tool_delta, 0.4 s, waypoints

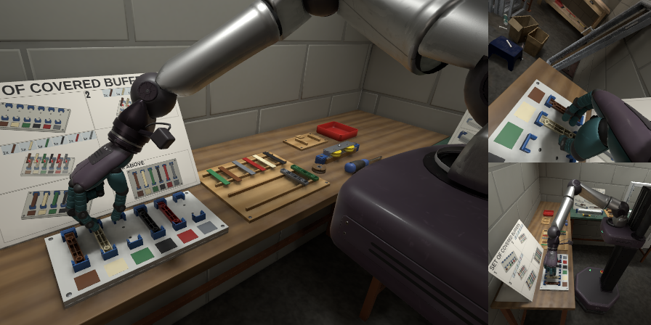R -231 340 427, 0 100 0, -81 0 -59, 22, tips 15 29 124, 24 65 126, 7 65 125, -10 41 62, -22 40 55. Base. Camera 398, 3 45 89, 100 -6 0

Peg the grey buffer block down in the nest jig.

R506326499501501498501t500500500i500500500m500500500r500500503l501499504 B500500500
